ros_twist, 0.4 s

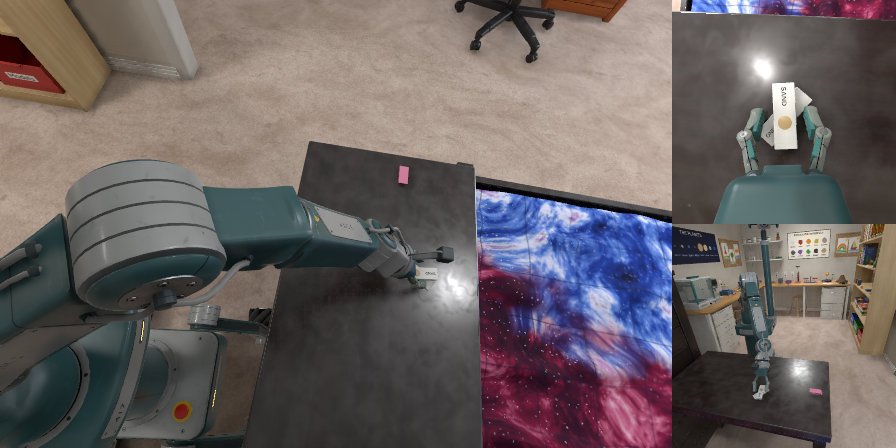R 662 243 23, 65 1 -76, 1 -100 0, 44. Camera 447 49 696, 4 40 -92, 100 4 7

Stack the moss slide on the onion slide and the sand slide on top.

twist: {linear: {x: -0.031, y: -0.002, z: 0.084}, angular: {x: 0.00, y: 0.00, z: 0.00}}
gripper: {position: 0.044}
